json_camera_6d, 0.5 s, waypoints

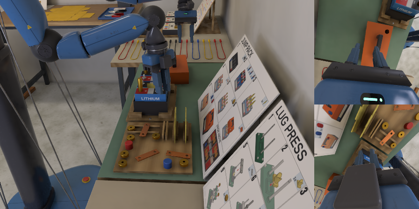R 19 -53 946, 14 90 40, -79 35 -51, 21. L 127 -286 1279, 3 99 11, -100 2 4, 40. Base. Camera 570, -4 -86 -51
{"right": {"position": [0.019, -0.053, 0.946], "rotation": [0.603, 0.245, -0.759, -0.785, 0.348, -0.512], "gripper": 0.021}, "left": {"position": [0.127, -0.286, 1.279], "rotation": [-0.040, 0.115, -0.993, -0.999, 0.021, 0.043], "gripper": 0.040}, "base": [0.000, 0.000, 0.000]}

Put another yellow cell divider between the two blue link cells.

{"right": {"position": [0.050, -0.012, 0.889], "rotation": [-0.017, 0.379, -0.925, -0.999, 0.033, 0.032], "gripper": 0.021}, "left": {"position": [0.126, -0.286, 1.279], "rotation": [-0.040, 0.115, -0.993, -0.999, 0.021, 0.043], "gripper": 0.040}, "base": [0.000, 0.000, 0.000]}
